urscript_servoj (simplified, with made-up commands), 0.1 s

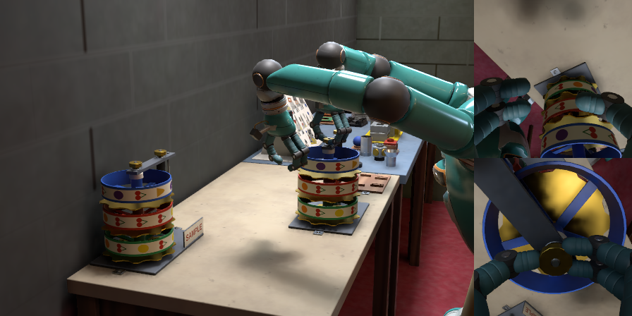R joints 139 22 -71 71 108 -101 -65, 451 125 220, 0 0 -100, -84 54 0, 18, tips 0 -18 128, 12 16 129, -12 19 129. L joints 142 87 -105 85 -53 96 -7, 505 329 204, -14 -22 -97, 84 -55 0, 41, tips 0 29 130, 12 -28 131, -12 -28 131. Torso joints 367. Base. Camera 82 1750 597, 35 -90 -24, -93 -36 -1
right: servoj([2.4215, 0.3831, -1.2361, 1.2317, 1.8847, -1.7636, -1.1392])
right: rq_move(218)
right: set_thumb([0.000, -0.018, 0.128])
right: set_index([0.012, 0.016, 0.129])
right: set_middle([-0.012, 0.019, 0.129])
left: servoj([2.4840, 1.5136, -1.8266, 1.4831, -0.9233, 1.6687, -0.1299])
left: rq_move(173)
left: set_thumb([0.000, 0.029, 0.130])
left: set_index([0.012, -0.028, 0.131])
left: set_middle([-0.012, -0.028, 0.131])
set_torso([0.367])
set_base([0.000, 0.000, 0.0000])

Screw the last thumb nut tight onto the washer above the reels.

right: servoj([2.4235, 0.3775, -1.2375, 1.2230, 1.8846, -1.7655, -1.1340])
right: rq_move(226)
right: set_middle([-0.012, 0.018, 0.129])
left: servoj([2.4834, 1.5140, -1.8267, 1.4820, -0.9231, 1.6688, -0.1315])
left: set_thumb([0.000, 0.030, 0.130])
left: set_index([0.012, -0.029, 0.131])
left: set_middle([-0.012, -0.029, 0.131])
set_base([0.000, 0.000, -0.0001])
